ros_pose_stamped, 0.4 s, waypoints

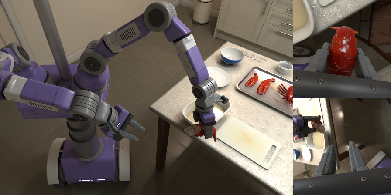R 368 334 298, -10 63 -77, 60 -58 -55, 30. L 263 622 145, 14 17 -98, 98 12 16, 53. Camera 809 344 930, -69 3 -72, 5 100 0
right_pose: {position: {x: 0.3678, y: 0.3345, z: 0.2980}, orientation: {x: -0.886, y: -0.316, z: -0.061, w: 0.333}}
right_gripper: {position: 0.0300}
left_pose: {position: {x: 0.2632, y: 0.6217, z: 0.1451}, orientation: {x: -0.655, y: -0.748, z: -0.109, w: 0.002}}
left_gripper: {position: 0.0535}

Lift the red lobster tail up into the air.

right_pose: {position: {x: 0.3672, y: 0.3394, z: 0.2904}, orientation: {x: -0.886, y: -0.316, z: -0.061, w: 0.333}}
right_gripper: {position: 0.0260}
left_pose: {position: {x: 0.3087, y: 0.5226, z: 0.1470}, orientation: {x: -0.705, y: -0.696, z: -0.102, w: -0.093}}
left_gripper: {position: 0.0437}
